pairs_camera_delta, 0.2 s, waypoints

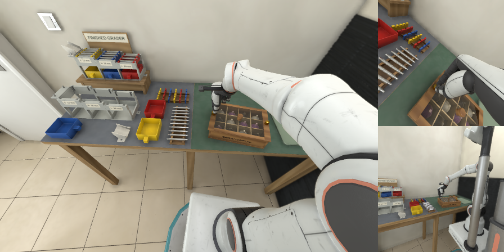R 134 -88 723, 1 66 75, -1 -75 66, 0, tips 21 56 177, 23 75 179, 9 61 105, -14 57 94, -30 55 85. Base. Camera 614, 0 -64 -77

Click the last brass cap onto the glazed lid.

position x=+0 y=+4 z=+4 thumb thumb_x=+1 thumb_y=+3 thumb_z=-1 index index_x=+1 index_y=-4 index_z=-1 middle middle_x=+0 middle_y=+0 middle_z=-3 ring ring_x=+0 ring_y=+1 ring_z=-3 little little_x=+1 little_y=+1 little_z=-2 | base forward=+0 left=+0 turn_left=+0.0
